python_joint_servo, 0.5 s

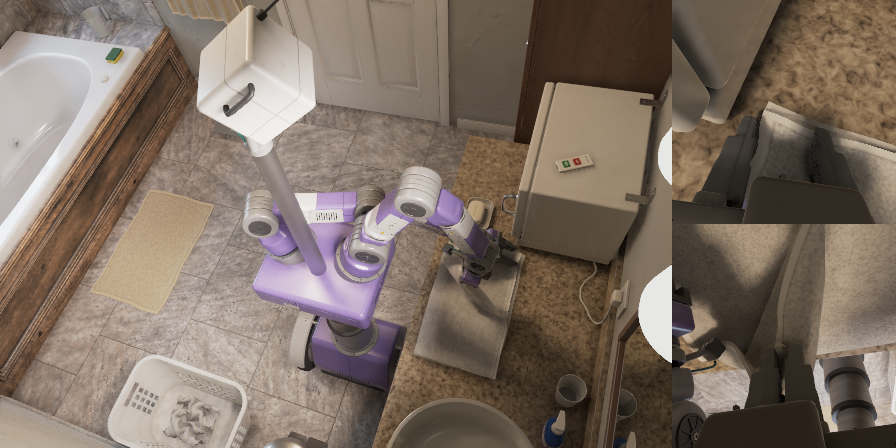R joints 83 1 -4 135 12 34 -5, 74 -439 1022, 13 17 -98, -99 6 -12, 8. L joints -67 106 6 40 -28 10 9, 243 -539 890, 17 -69 -70, -98 -19 -6, 44. Torso joints 330. Camera -624 -575 2567, 42 32 -85, 34 -92 -18
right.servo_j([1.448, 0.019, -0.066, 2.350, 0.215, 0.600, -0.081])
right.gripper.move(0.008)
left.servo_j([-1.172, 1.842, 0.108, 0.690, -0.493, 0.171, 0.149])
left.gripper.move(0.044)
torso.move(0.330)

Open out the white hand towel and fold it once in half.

right.servo_j([1.448, 0.015, -0.066, 2.349, 0.213, 0.604, -0.079])
right.gripper.move(0.005)
left.servo_j([-1.159, 1.838, 0.162, 0.699, -0.678, 0.184, 0.287])
left.gripper.move(0.034)
torso.move(0.329)
